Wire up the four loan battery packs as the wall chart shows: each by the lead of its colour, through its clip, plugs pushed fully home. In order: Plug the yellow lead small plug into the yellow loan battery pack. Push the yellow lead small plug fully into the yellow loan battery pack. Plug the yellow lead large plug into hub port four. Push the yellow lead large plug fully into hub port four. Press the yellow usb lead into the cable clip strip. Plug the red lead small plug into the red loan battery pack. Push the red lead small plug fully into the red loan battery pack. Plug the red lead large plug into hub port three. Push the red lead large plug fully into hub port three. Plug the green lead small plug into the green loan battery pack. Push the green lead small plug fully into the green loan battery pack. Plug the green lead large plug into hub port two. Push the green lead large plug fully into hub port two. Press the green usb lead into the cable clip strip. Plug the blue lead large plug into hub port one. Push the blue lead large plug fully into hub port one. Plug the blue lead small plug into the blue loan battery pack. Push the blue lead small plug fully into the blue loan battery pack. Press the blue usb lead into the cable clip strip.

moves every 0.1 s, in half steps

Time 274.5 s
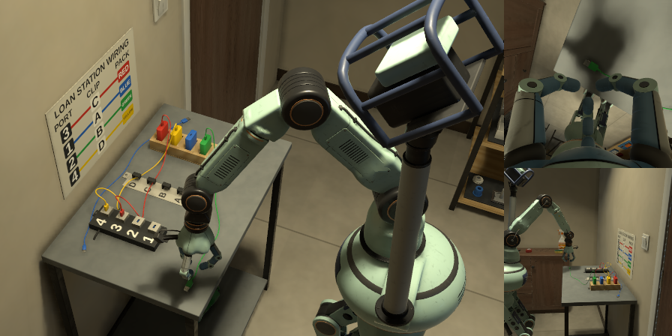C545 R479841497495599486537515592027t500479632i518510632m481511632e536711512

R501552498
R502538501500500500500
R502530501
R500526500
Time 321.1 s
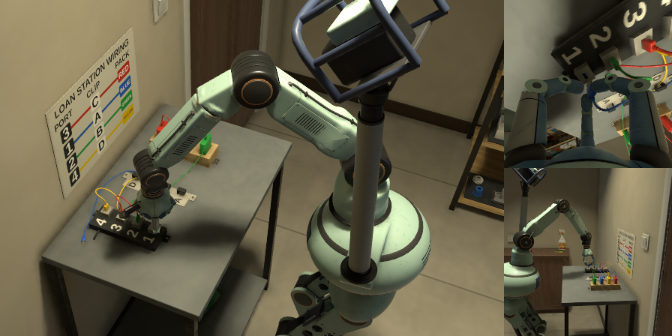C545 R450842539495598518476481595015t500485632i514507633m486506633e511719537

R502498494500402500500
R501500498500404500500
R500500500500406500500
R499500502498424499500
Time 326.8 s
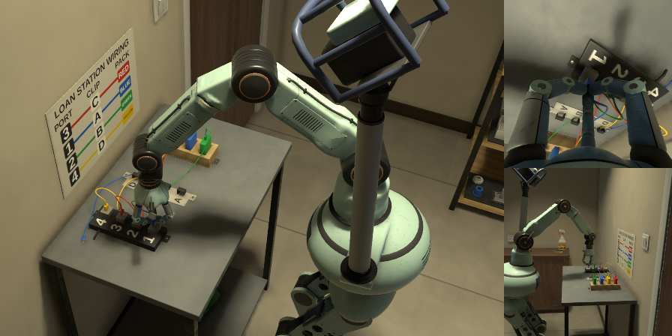C545 R449841539500600500407500538005t500489632i509505632m491505632e511719542

Rt500505498i494496496m506496496
Rt500506497i493496495m507496495
Rt500505497i493496495m507496495
Ri494497496m506497496
R500502500t500503498i495498497m505498497
Rt500502499i496498498m504498498
R500504500i497498498m503498498
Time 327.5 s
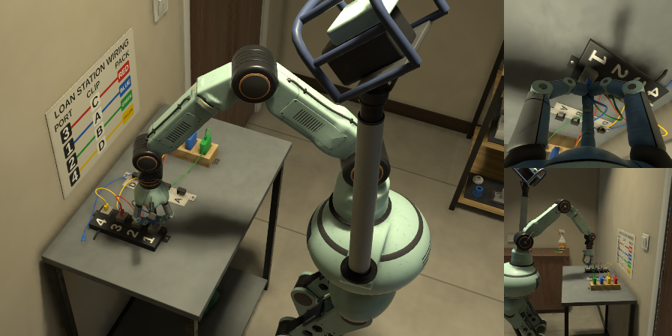C545 R449841539500600500407500538001t500491632i507504632m493504632e511719542

R500510500
R500514500i497499498
R500516500i498499499m502499499
R500518500i497498498m503498498
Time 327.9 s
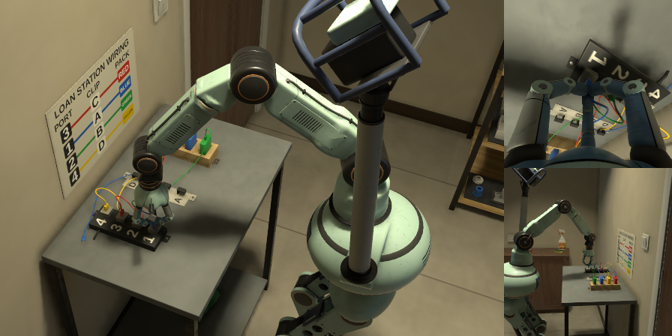C545 R449843539500600500407500538001t500491631i507504631m493504631e510720542

R502520501t500503499i495497498m505497498
R502522501t500505498i493496496m507496496
R502524501t500507497i491495494m509495494
Ri490494494m510495494
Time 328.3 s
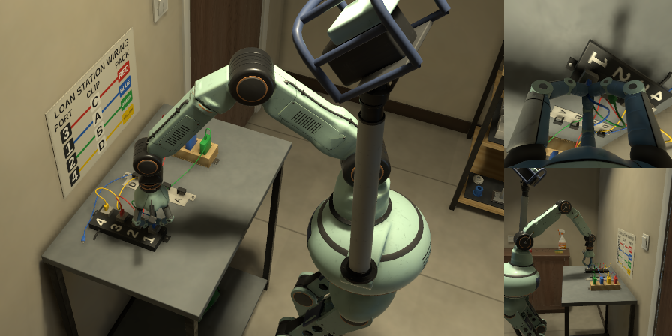C545 R449845539500600500407500538001t500492631i507504630m493504630e509721542

hold
Rt500507496m510494493
hold
R502512501m510494494
R502506501
R502504501t500505497i492495495m508496495
R502504501t500498499i499500498m500500498
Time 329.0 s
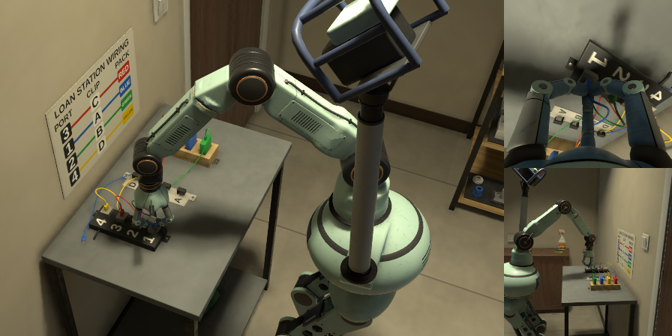C545 R449844539500600500407500538001t500491631i507504631m493504631e510721542

Rt500490501i508505501m492505501
Rt500488502i511506502m489507502
Rt500489502i511507502m488507502
Rt500495501i510506503m491505503
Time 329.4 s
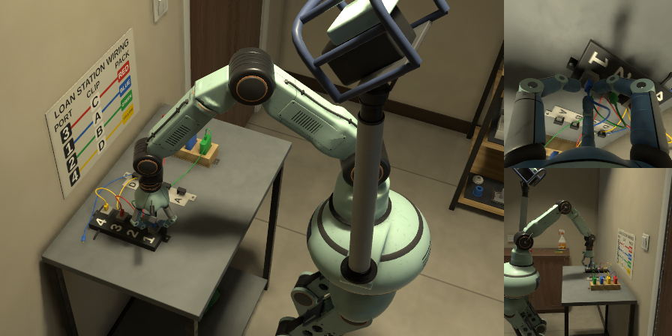C545 R449845539500600500407500538021t500480632i515509631m484509632e510721542

Ri505503502m497502501
Ri501500500
R510490497i499499500m501499500
R527476489i498499500
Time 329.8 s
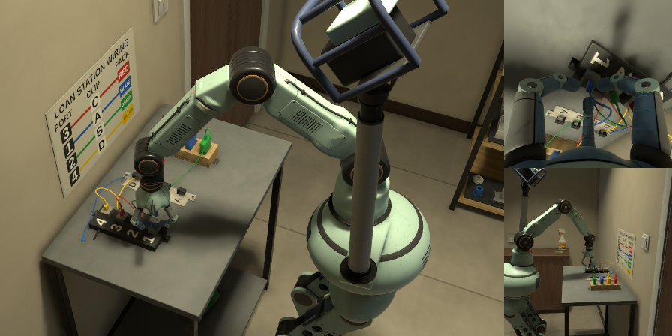C545 R451843538500600500407500538028t500478633i519511633m481511633e510720542

R535452485
R533428486
R520420490
R510428497
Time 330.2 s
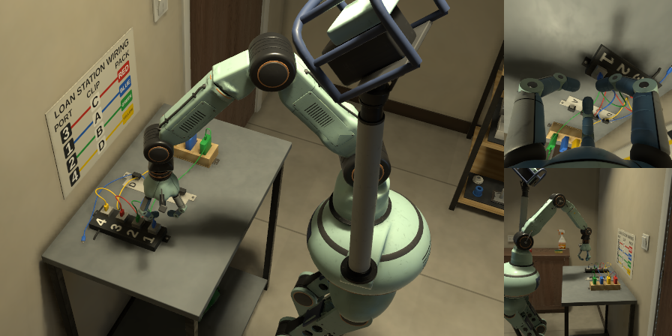C545 R457829536499600500407499537027t500478633i518511633m482510633e520710541

R502452501
R498478499
R498496499
hold
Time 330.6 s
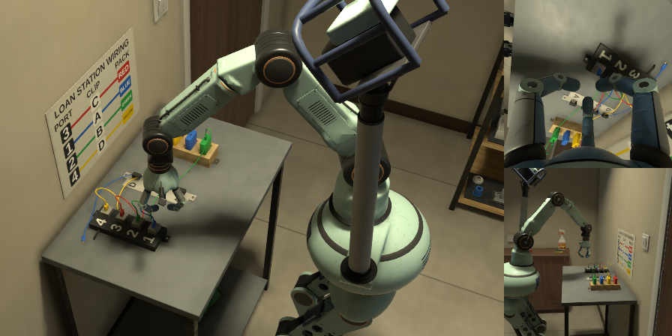C545 R457824536500600500407500538027t500478633i518511633m482510633e523707541

hold
R494500523i501500500m499501500
R486500550
R479504577500504500500
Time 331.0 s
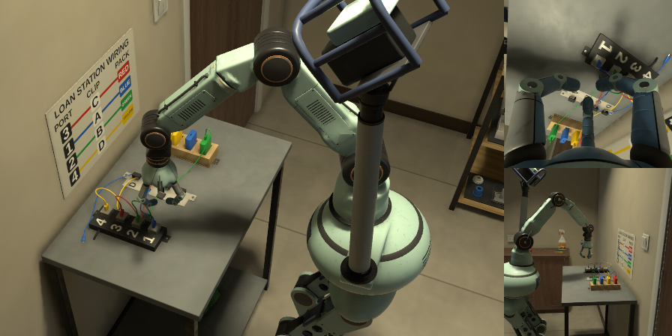C545 R455824543500600500407500538028t500479633i519511633m481511633e522708543

R473508592500512500500
R470516589500530500500
R471526577500544500500
R475526557502544501500
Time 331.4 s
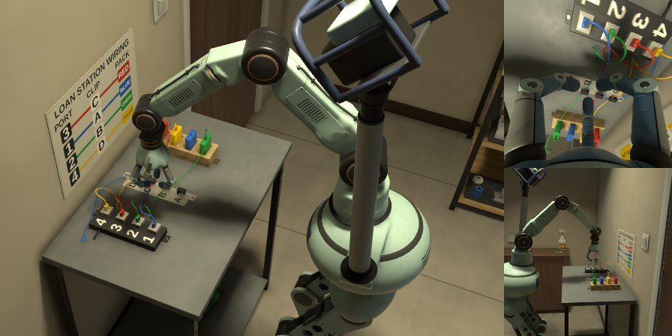C545 R449828561501600499419501559028t500479633i519511633m481511633e517713552

R483522536502540501500
R487522525502534501500
R487526523502532501500
R484546526501538503500
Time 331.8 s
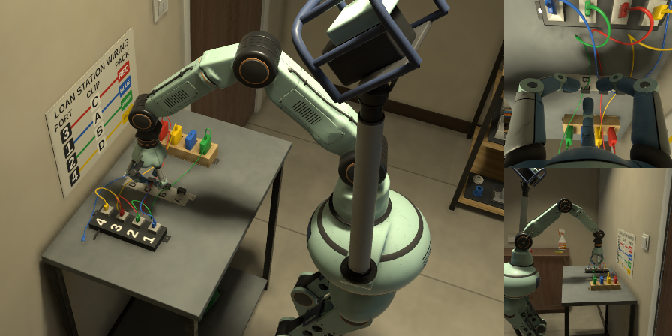C545 R445834567500600500438500579028t500479633i519511633m481511633e513718555

R484568528499542502500
R489572519500528500500
R494566511502512501500
R499550502
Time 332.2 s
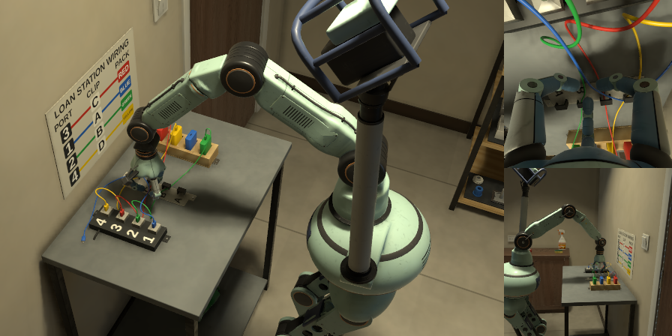C545 R443848571500600500453500588028t500479633i519511633m481511633e506728558

R503536499
R500526500500500500500
R500518500
R500510500
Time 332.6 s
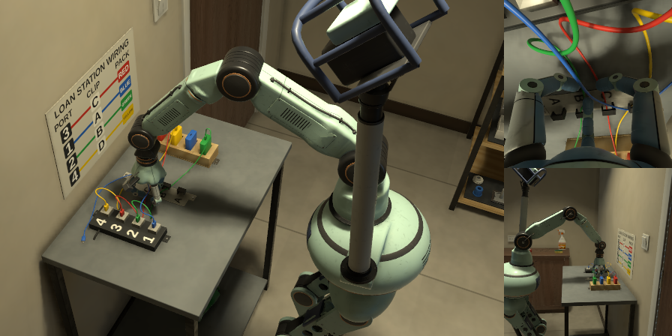C545 R443854571500600500453500588028t500479633i519511633m481511633e504732558

R500504500
R500502500
hold
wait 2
Rt500505500i495497500m504497500
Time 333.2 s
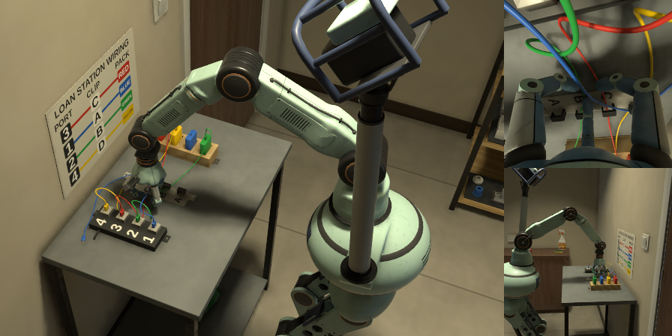C545 R443854571500600500453500588028t500479633i519511633m481511633e504732558

hold
Rt500505500m504497500
Rt500504500i495497500m505498500
Rt500504500i495497500m505498500
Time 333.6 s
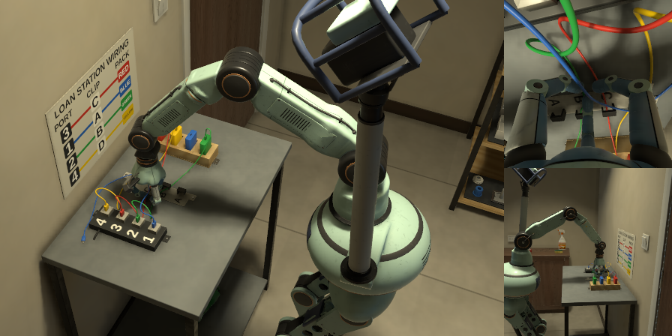C545 R443854571500600500453500588017t500484633i514508633m485508633e504732558

Rt500504500i495497500m505498500
Rt500504500i495497500m505497500
Rt500505500i495497500m505497500
Rt500505500i495497500m505497500
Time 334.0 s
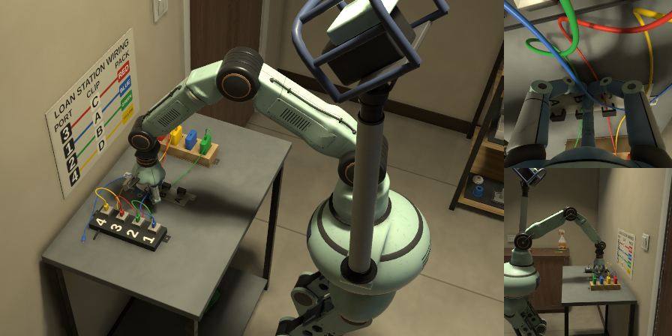C545 R443854571500600500453500588003t500490633i507504633m492505633e504732558

Rt500505499i496498499m505497499
R499496502t500501500i498499499m501499499
R497488508500496500500t500503498i495497496m504498497
R495484520500486500500
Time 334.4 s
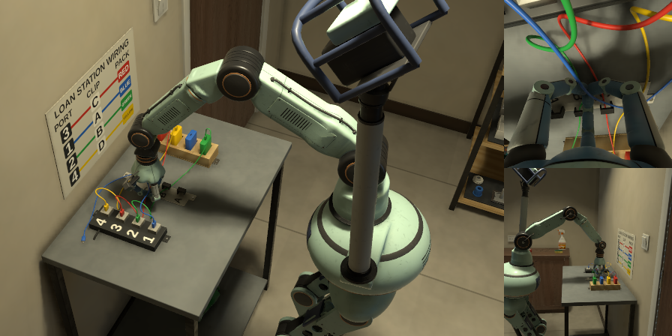C545 R443852572500600500451500587000t500492633i506503634m493504633e504731559

R491486531500472500500
R488490534500464500500t500503498i494497496m505497497
R489496530500466500500
R489498526500468500500
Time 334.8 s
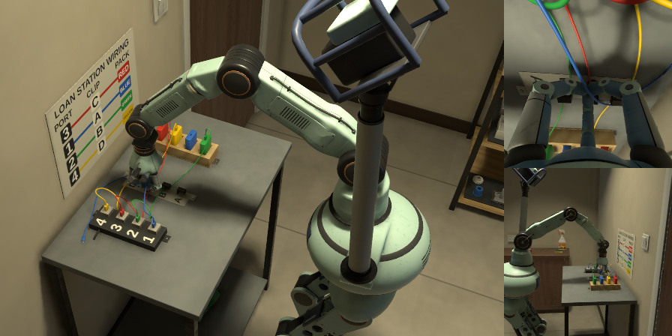C545 R441851579500600500431500572000t500492633i506503633m494504633e504732562

R489500526500468500500
R484500528500460500500
R477498534499450502500
R473500535499442502500
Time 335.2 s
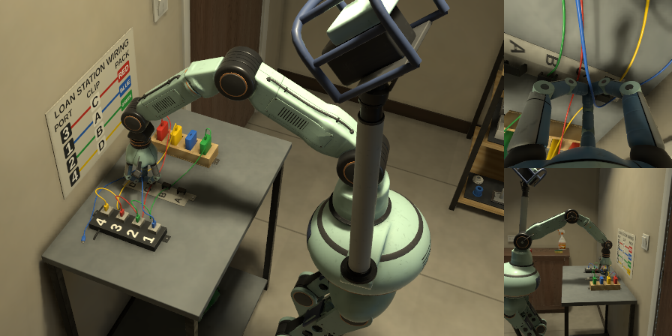C545 R436850586500600500411500546000t500492633i506503633m494504633e503736565

R471502534500440500500
R471500528500444500500
R478500520500456500500
R485502514500472500500
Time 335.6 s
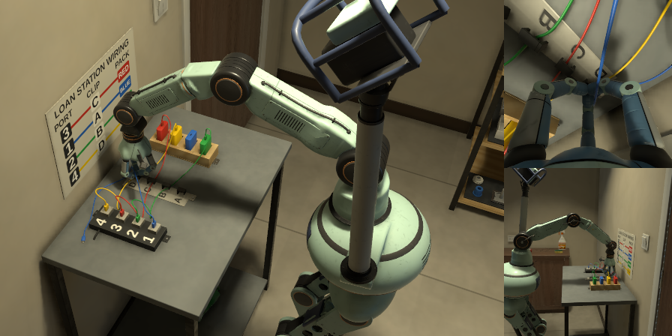C545 R431850591500600500401500510000t500492633i506503633m494504633e501742568

R491500507500488500500
R497500503
hold
hold
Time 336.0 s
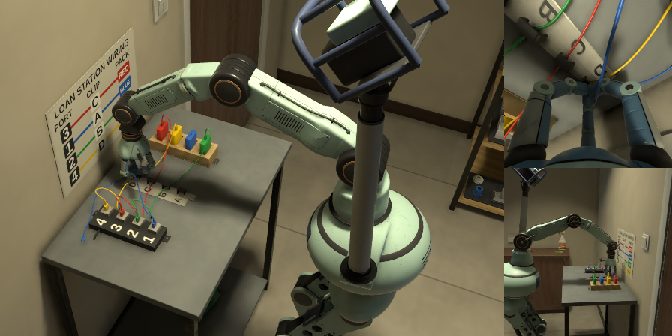C545 R430850592500600500400500507000t500492633i506503633m494504633e500744568

hold
R494500492
R489502483
R483502475
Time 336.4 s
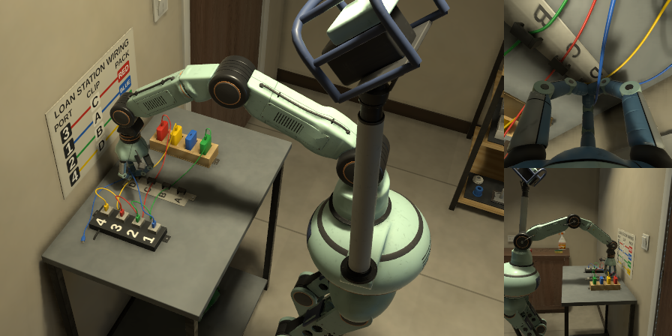C545 R429851589500600500400500507000t500492633i506503633m494504633e500745567

R479504469
R477508469
R479514469
R483516477
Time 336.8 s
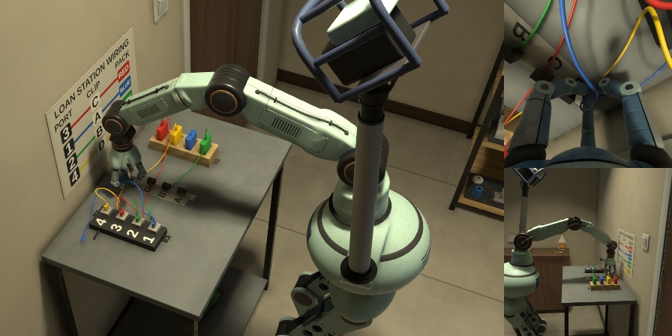C545 R425852583500600500400500507000t500492633i506503633m494504633e497748564

R488512485
R494508492
hold
hold
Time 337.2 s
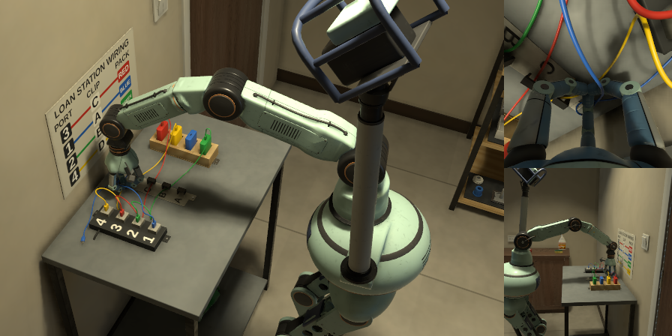C545 R423854581500600500400500507000t500492633i506503633m494504633e496751563

R500500500
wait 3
Rt500501498i497498497m503498497
Rt500493500i505503499m495503499
Rt500485500i513508499m487507499
Rt500483502i516510500m485509500
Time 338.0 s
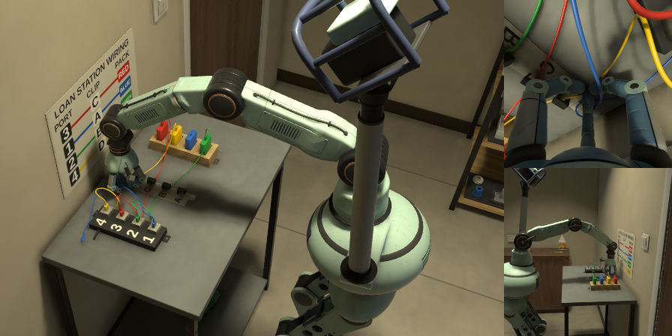C545 R423854581500600500400500507016t500482633i513507632m487508632e496751563

Rt500488501m488507501
Rt500495500
Rt500499499
hold
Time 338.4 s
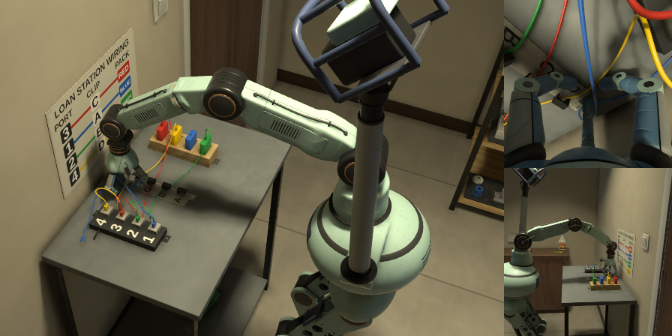C545 R423854581500600500400500507035t500474633i522513633m478513633e496751563

hold
hold
R502498505
R510494514
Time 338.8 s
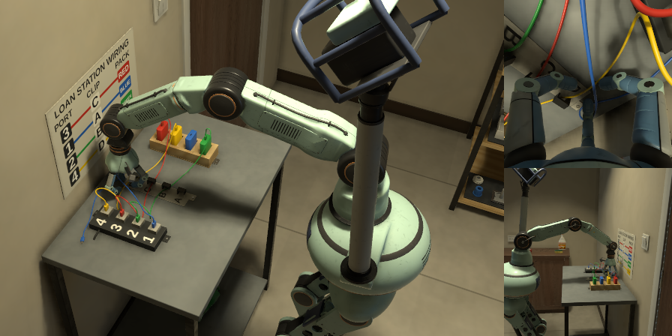C545 R423854582500600500400500507036t500474633i523513633m478513633e496750563

R515488522
R518486526
R515482522
R507474515
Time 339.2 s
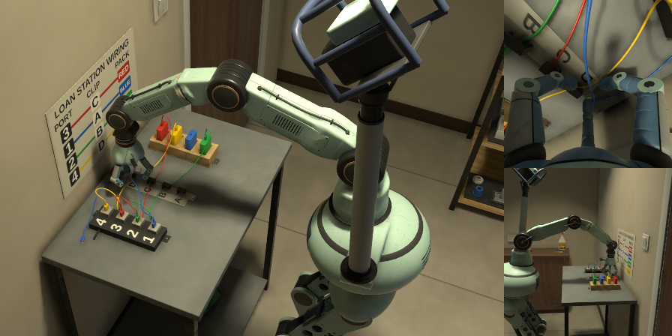C545 R427850587500600500400500507036t500474633i523513633m478513633e499746565

R504466508
R504454506
R505456504
R503466503
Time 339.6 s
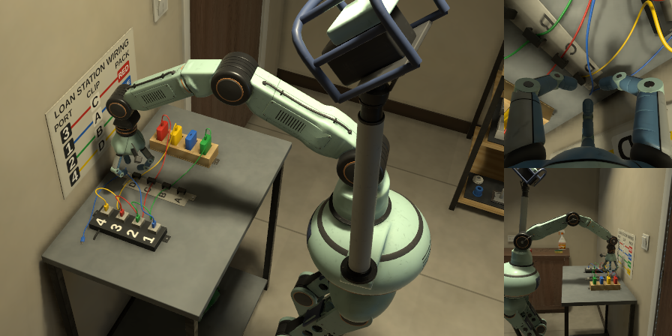C545 R428841588500600500400500507036t500474633i523513633m478513633e501741566

R501478503500500500500
R499488502
hold
hold
hold
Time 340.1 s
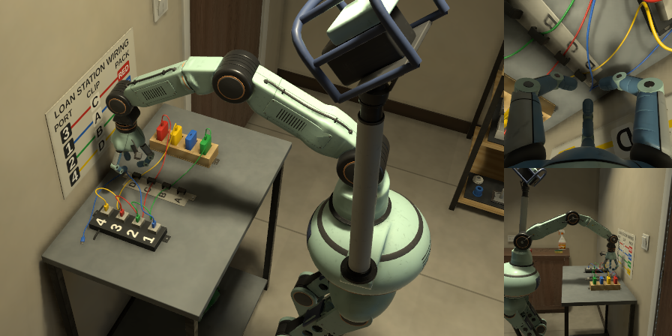C545 R428839588500600500400500507036t500474633i523513633m478513633e502739566

R499484497
R496468492
R496454488
R495446485
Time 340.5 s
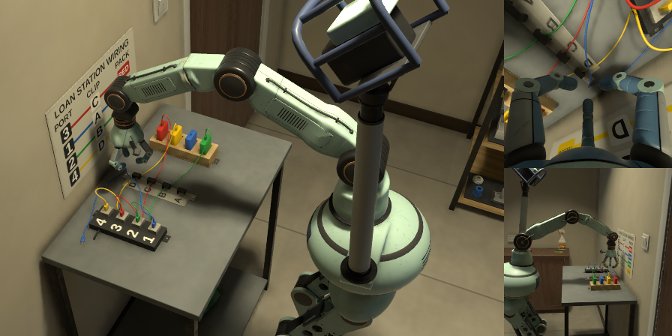C545 R427833587500600500400500507036t500474633i523513633m478513633e503736564

R494448487
R497464490
R498480495
hold
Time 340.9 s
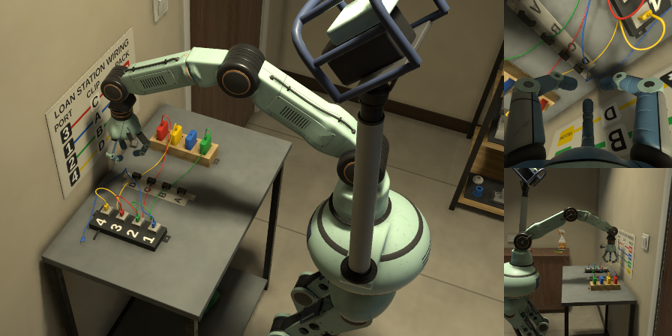C545 R426825585500600500400500507036t500474633i523513633m478513633e504733563

hold
hold
hold
B500504500
B500511500
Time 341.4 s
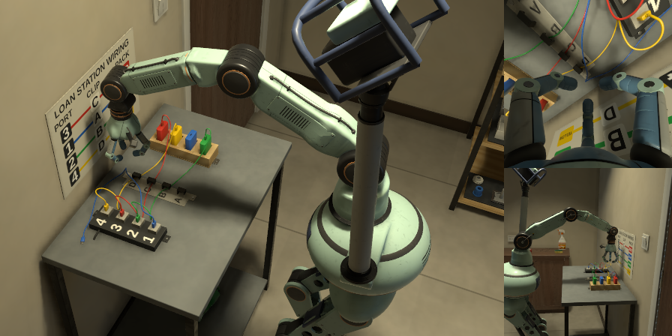C545 R426825584500600500400500507036t500474633i523513633m478513633e504733562

R499500497 B500519500
B501526500
B501530501
B500531501
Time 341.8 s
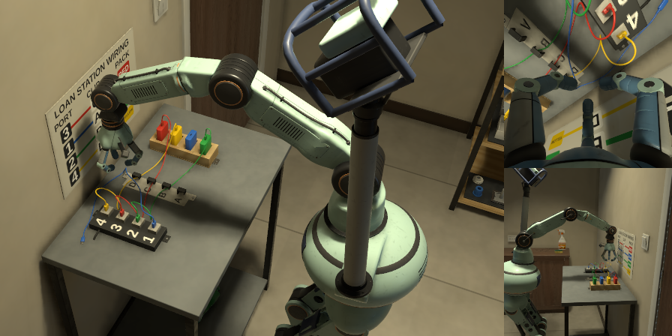C545 R421825573500600500400500507036t500474633i523513633m478513633e500733553

B500530500
B501527500
B501523500
B500516500
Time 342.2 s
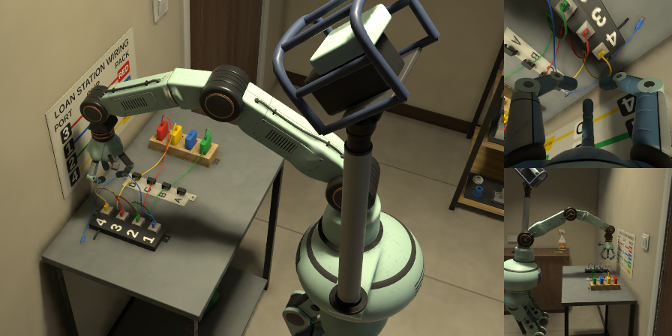C545 R417825563500600500400500507036t500474633i523513633m478513633e496733542

B500508500
hold
hold
hold
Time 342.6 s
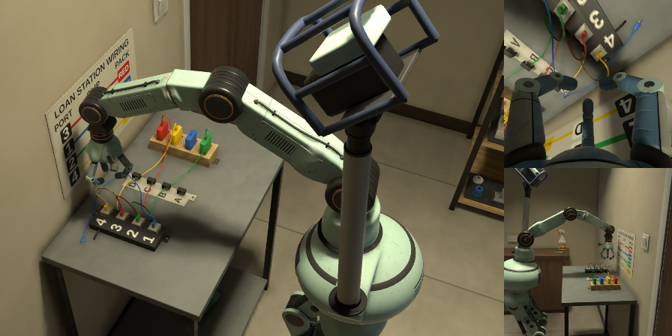C545 R417825562500600500400500507036t500474633i523513633m478513633e495733540

hold
hold
hold
R499500497502502501500t500503500i499499500m501499500
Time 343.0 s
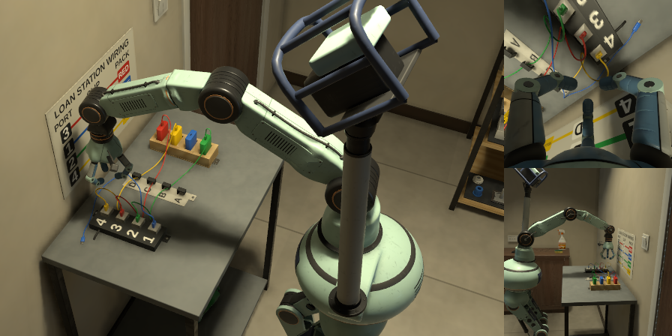C545 R417825562500600500400500507036t500474633i523513633m478513633e495733540

R495500485508512501500t500506500i495497500m504497500
R487502472515524499500
R478504454525536501500t500504500i495497500m505498500
R473508444531544503500t500498499i499499499m501500499
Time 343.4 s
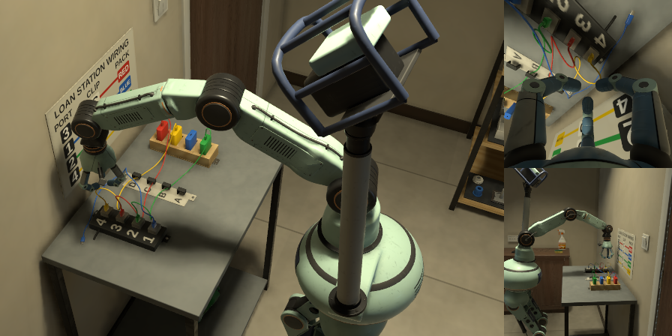C545 R413825555501599514404497528025t500480633i518510633m482510633e493733534

R467514433533548508500t500501498i496498497m504498497
R463522432533546510500t500502500i498499500m502499500
R465532439525532507500t500503499i495497498m505497498
R468540453513516505500t500506497i491495495m508495495
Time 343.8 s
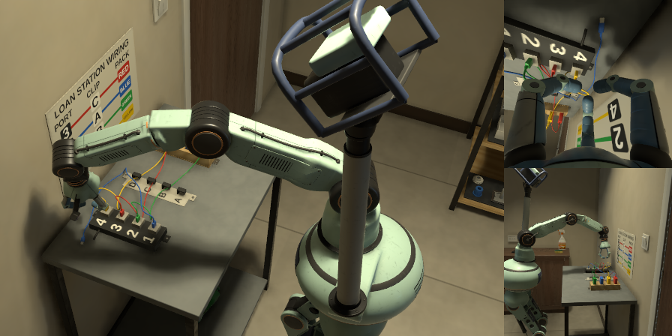C545 R406831542503594533416484551018t500482632i514508631m486508631e487743521

R475540470506506502500t500499501i500500501m499500501
R480538478t500499502m497502503
R483546481
R486554485
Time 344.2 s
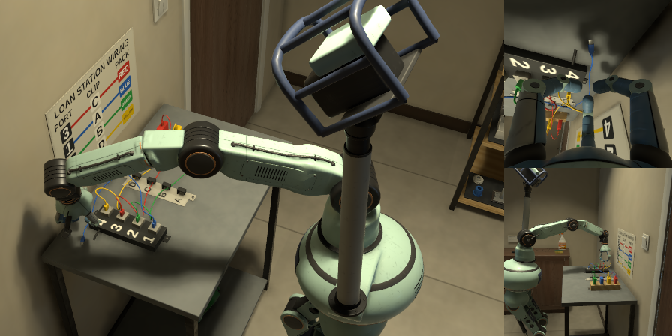C545 R401840537503594534417483553019t500482633i514508632m485509633e483755517

R493548491
R497536497499500502500
R500528500
R499524502
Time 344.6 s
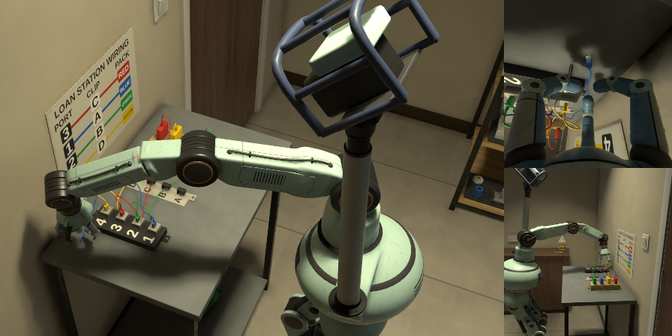C545 R401847536502594534417483553020t500482633i515509633m484509633e481762517

R500516500
R500508500
R500502500
hold
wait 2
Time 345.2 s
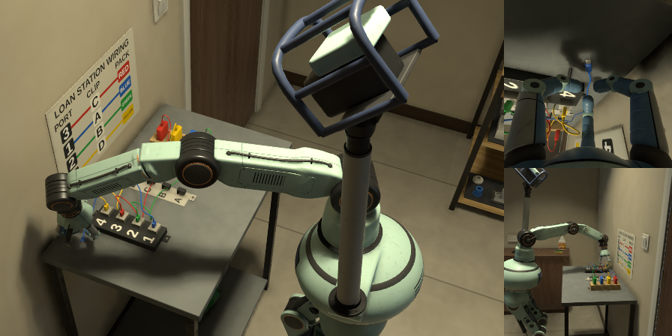C545 R400850536502594534417483553020t500482633i515509633m484509633e481763517

R499518491500492500500
R499536485500486500500
R500534489500488500500
R499522496
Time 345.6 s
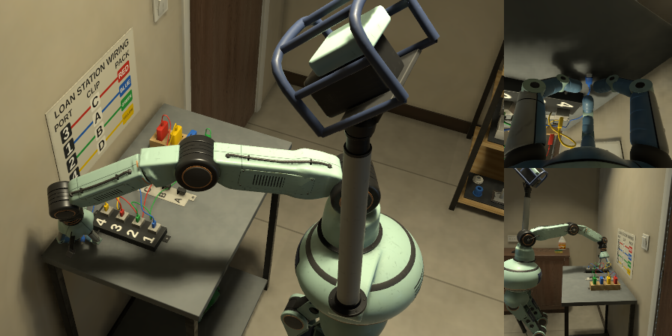C545 R400855534500594534413483546020t500482633i515509633m484509633e481765516

R498514499
R500510500
hold
Ri501500500
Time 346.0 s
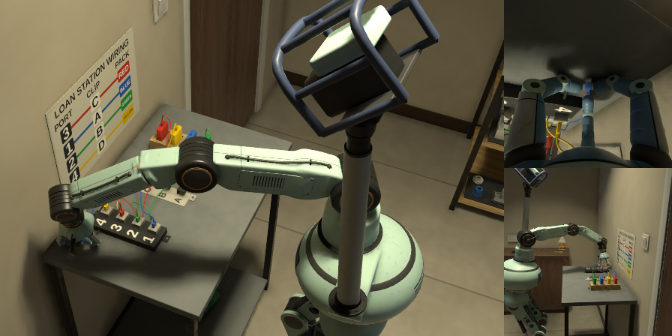C545 R400857534499594534413483546020t500482632i515509632m484509633e481766516

R500504500
Rt500505501i496497501m505497500
Ri497498501
Ri496497501
Rt500500499i499499500m501499499
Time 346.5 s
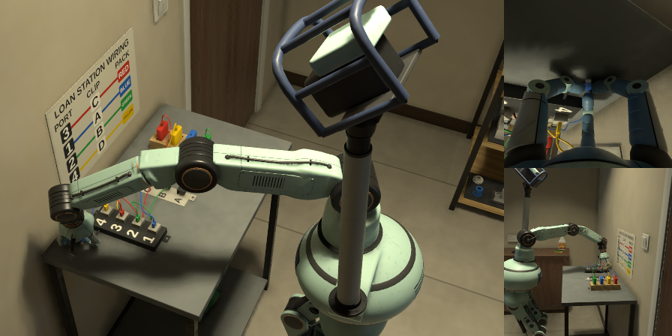C545 R400857534499594534413483546012t500486633i512508633m488507633e481766516

Rt500502498i497497497m503498497
hold
Ri497497498
hold
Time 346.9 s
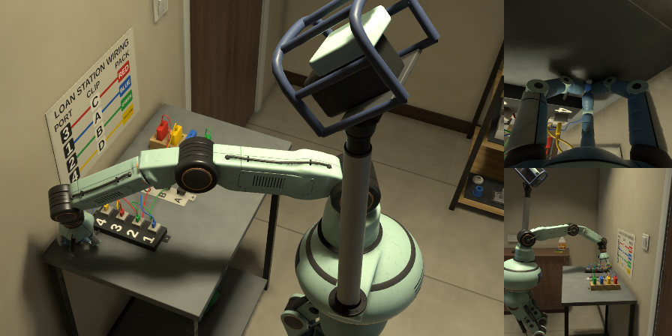C545 R400857534499594534413483546009t500486632i511508632m491505630e481766516

hold
R499502496
R500500487
R501500479
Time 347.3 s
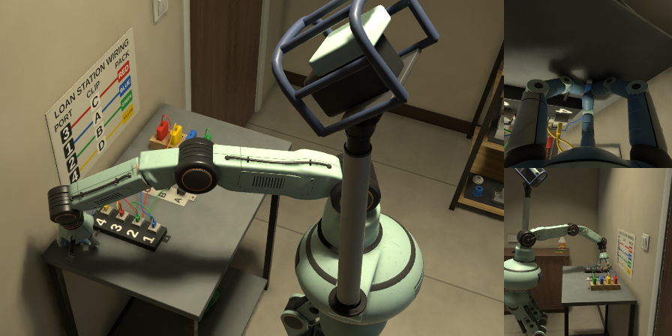C545 R400857533500594534413483546009t500486632i510508632m491505630e481766515

R501500473i499496498
R501500468m500500501
R501500468
R501500473
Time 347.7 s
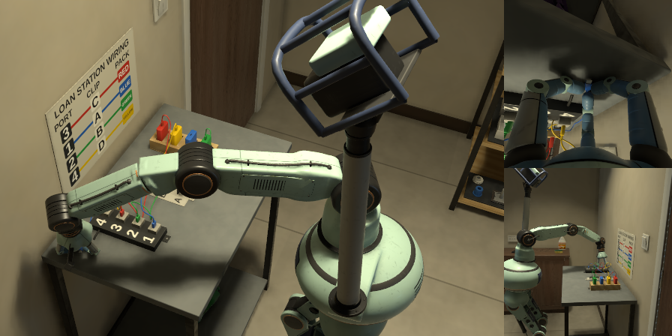C545 R400857526499594534413483546009t500486632i511507632m491505631e481766512

R501500479
hold
hold
R500500500
hold
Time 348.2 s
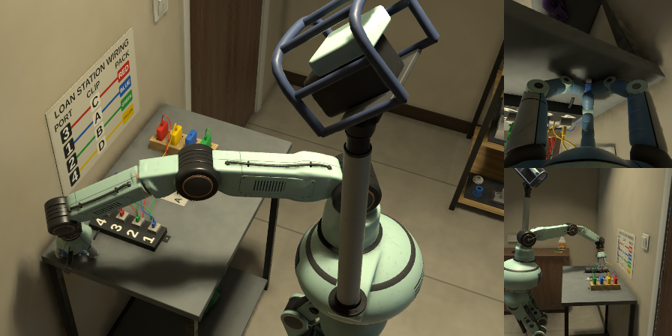C545 R400857524499594534413483546009t500486632i511508632m491505631e481766510

Rt500501500i499497499
Ri500499500
Rt500499500i501501500m499501500
Rt500497500i503502500m497502500
